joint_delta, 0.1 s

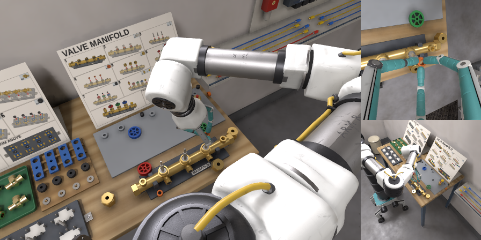R joints 71 78 -84 127 -118 97 -9, 357 -396 146, 8 -37 -93, -53 -80 27, 11, tips 0 -11 199, 10 6 199, -11 6 199. Torso joints 510. Base. Camera 10 -193 769, 55 -20 -81, -38 -92 -3

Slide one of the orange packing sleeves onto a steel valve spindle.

R500500496498498496500489t500506498i492496497m508493497 B500500500
